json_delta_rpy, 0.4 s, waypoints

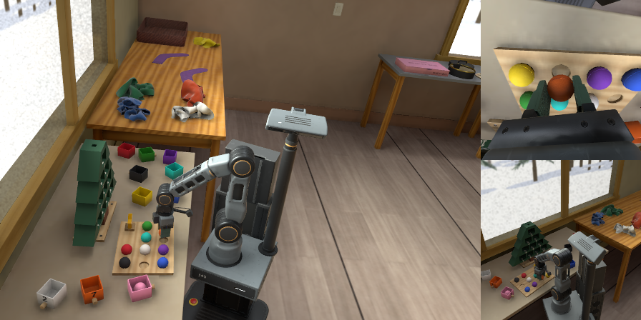R 146 -251 66, 0 -1 -100, 77 64 -1, 40. Base. Camera 1379 351 1261, -83 -22 -51, -32 94 13

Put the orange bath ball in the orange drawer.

{"arm": {"position": {"x": 68.0, "y": -18.7, "z": 53.7}, "rotation": {"roll": 0.0, "pitch": -0.2, "yaw": 0.0}, "grip": 0.40}, "base": {"forward": 0.1, "left": 0.0, "turn_left": 0.0}}
